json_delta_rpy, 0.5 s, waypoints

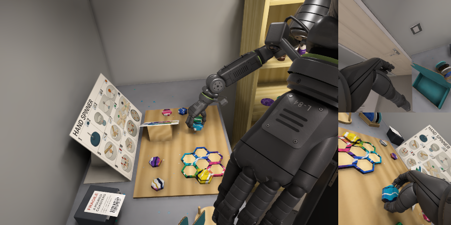R 218 -522 63, 0 0 -100, 98 -18 0, 42, tips 13 12 105, 20 66 105, 5 66 105, -9 36 47, -18 35 43. L 567 5 519, 0 0 -100, -100 0 0, 81, tips 13 10 103, 18 -89 104, 3 -90 105, -11 -90 102, -24 -88 86. Base. Camera 708 84 749, -40 -68 -61, -82 57 -10

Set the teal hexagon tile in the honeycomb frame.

{"right": {"position": {"x": 75.3, "y": 57.0, "z": -2.3}, "rotation": {"roll": 0.3, "pitch": 0.0, "yaw": 37.6}, "grip": 0.33, "thumb": {"thumb_x": 0.8, "thumb_y": 12.0, "thumb_z": -1.4}, "index": {"index_x": -1.0, "index_y": -6.5, "index_z": -0.6}, "middle": {"middle_x": -0.3, "middle_y": -5.4, "middle_z": -1.1}, "ring": {"ring_x": -0.2, "ring_y": 0.2, "ring_z": -0.3}, "little": {"little_x": 0.3, "little_y": 0.0, "little_z": 0.0}}, "left": {"position": {"x": 0.1, "y": -0.2, "z": 0.0}, "rotation": {"roll": -0.1, "pitch": 0.0, "yaw": 0.0}}, "base": {"forward": 0.0, "left": 0.1, "turn_left": 0.0}}
